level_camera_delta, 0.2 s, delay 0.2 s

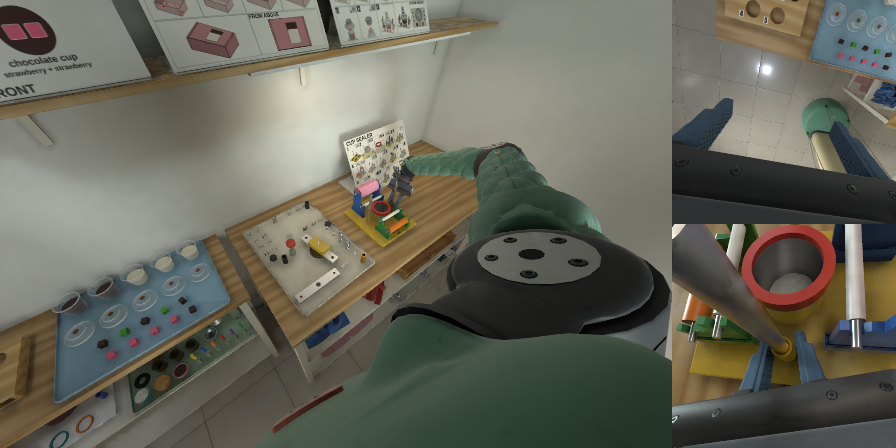R 273 780 844, -41 74 -53, -79 0 61, 25. L -847 237 -19, 0 100 0, 79 0 61, 110. Base. Head -38 47. Camera 831, 0 73 68, 100 0 0

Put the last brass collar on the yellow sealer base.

R506489507500500500511 L500500500 B500500500 E501500
